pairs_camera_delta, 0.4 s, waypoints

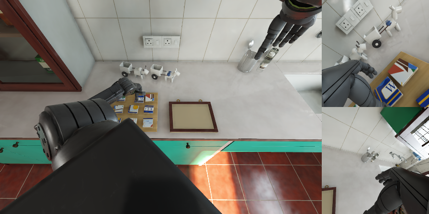R 280 -157 342, 0 57 82, 72 -57 40, 81, tips 13 -10 103, 18 89 104, 3 90 105, -11 90 102, -24 88 86. L -137 -73 790, 1 56 83, -11 82 -56, 68, tips 13 1 105, 20 -80 106, 5 -79 105, -8 -34 56, -18 -33 50. Base. Head 46 55. Camera 658, 0 -57 -82

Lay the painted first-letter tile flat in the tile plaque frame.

R: position x=+0 y=+0 z=+0 rotation rx=+0.1 ry=+0.0 rz=+0.0 | L: position x=-1 y=+22 z=+27 rotation rx=-0.2 ry=-3.2 rz=-4.5 grip=-1 thumb thumb_x=+0 thumb_y=+0 thumb_z=+0 index index_x=+0 index_y=+0 index_z=+0 middle middle_x=+0 middle_y=+0 middle_z=+0 ring ring_x=+0 ring_y=+0 ring_z=+1 little little_x=+1 little_y=+0 little_z=+0 | base forward=+0 left=+0 turn_left=+0.0
